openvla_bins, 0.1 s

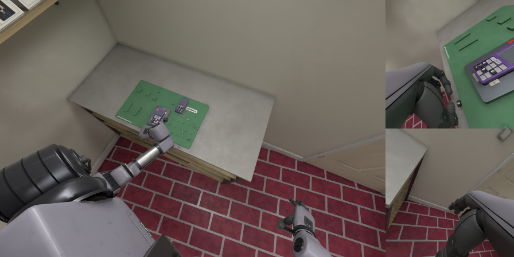R 415 371 667, 0 38 92, 70 -66 27, 96, tips 15 -12 123, 26 105 124, 5 106 125, -16 106 122, -40 102 103. L -249 35 917, 1 34 94, 95 30 -12, 6, tips 16 -31 108, 22 -61 109, 5 -44 74, -11 -40 66, -27 -38 60. Base. Head 45 68. Camera 889, 0 -38 -92

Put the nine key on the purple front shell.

128 128 128 128 128 128 255 128 128 128 128 128 128 128 128 128 128 128 128 128 128 128 127 130 134 135 119 135 16 128 128 128 128 128 128 128 128 128 128 128 128 128 128 128 128 128 128 128 128
